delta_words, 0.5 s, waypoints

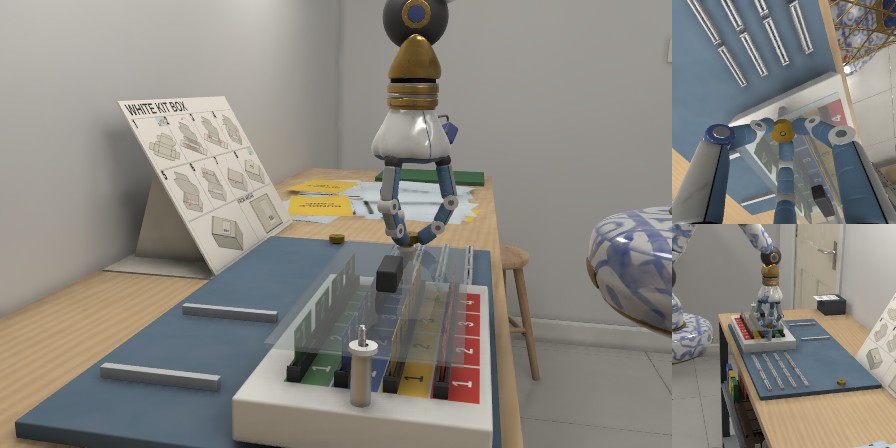R 90 178 769, 1 100 0, 38 -1 -93, 20, tips 0 -20 145, 16 9 145, -12 10 144. Base. Camera 298, 0 21 98, 100 -2 0

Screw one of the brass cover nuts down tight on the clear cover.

R right 1 down 1 tipaway 1 cw 62 close 15t500513494i485491492m514489492 B500500500
